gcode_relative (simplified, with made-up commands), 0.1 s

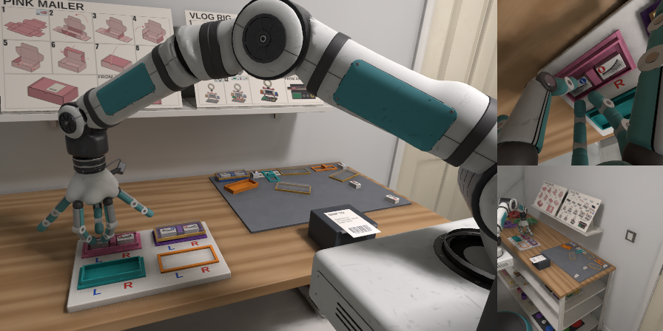R 546 502 56, 0 0 -100, -100 1 0, 24, tips 0 -19 147, 111 -36 131, 12 16 147, -13 17 147, -112 -36 130. Base. Camera -149 446 453, 87 -36 -34, -37 -93 4

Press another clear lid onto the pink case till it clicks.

G91 G1 X4.7 Y-14.5 Z7.1 A-0.2 B-0.2 C-0.7 S21.2
M100 (thumb) 0.0 1.0 -0.4
M100 (index) -1.1 -0.4 0.6
M100 (ring) 0.7 -1.1 -0.4
M100 (little) 0.9 0.1 0.3
